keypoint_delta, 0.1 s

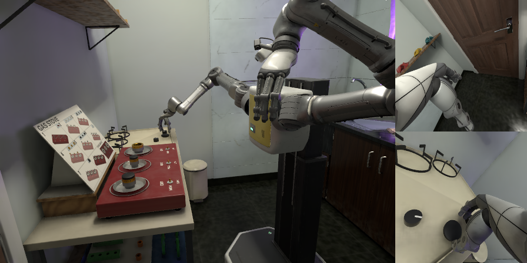R -256 480 1690, 0 100 0, -73 0 68, 64, tips 12 11 134, 26 91 136, 7 91 135, -11 44 71. L 170 127 591, 0 100 0, 53 0 85, 104, tips 9 10 133, 25 -112 135, 6 -113 135, -11 -113 131. Base. Camera 535, -1 28 96, 100 4 0

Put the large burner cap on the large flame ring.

R499505500t500500500i500500500m500500500r500500499 L500500500 B500500500
